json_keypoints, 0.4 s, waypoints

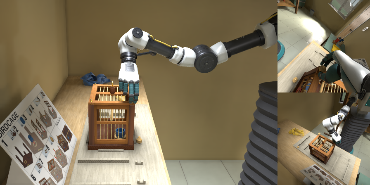R 592 -320 243, 0 0 -100, 31 95 0, 22, tips 15 28 125, 24 66 125, 6 65 126, -10 40 66, -21 39 59. Base. Camera 981 560 621, -40 -85 -34, -91 41 5
{"arm": {"points": [592.5, -320.2, 362.8, 585.9, -340.4, 242.8, 598.8, -300.1, 242.7], "thumb": [15.3, 28.1, 124.8], "index": [24.0, 65.7, 125.4], "middle": [6.1, 65.1, 125.7], "ring": [-9.7, 40.3, 65.9], "little": [-21.5, 39.2, 59.3]}, "base": [0.0, 0.0, 0.000]}

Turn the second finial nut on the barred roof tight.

{"arm": {"points": [591.8, -320.6, 362.9, 586.9, -329.8, 242.8, 598.0, -310.9, 242.9], "thumb": [17.4, 54.0, 115.0], "index": [22.0, 53.5, 121.5], "middle": [6.1, 53.1, 119.9], "ring": [-9.7, 40.3, 62.9], "little": [-20.4, 39.2, 56.3]}, "base": [-0.1, -0.1, 0.000]}
